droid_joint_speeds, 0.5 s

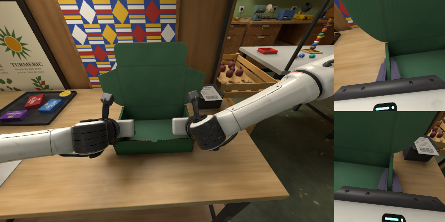R joints 108 36 -124 129 -145 80 -63, 519 -177 800, 77 -13 -63, -17 -99 -1, 10. L joints 85 32 -97 118 -150 75 -93, 557 64 801, 77 -12 -63, -16 -99 0, 9. Torso joints 205. Base. Camera 150 -18 1184, 75 -17 -64, -22 -98 0

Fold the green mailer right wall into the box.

[0.11, 0.03, 0.10, -0.01, 0.26, -0.08, -0.13, 0.93, 0.01, 0.02, 0.00, 0.00, 0.00, -0.02, -0.02, 0.93, 0.001, 0.000, 0.000, 0.000]
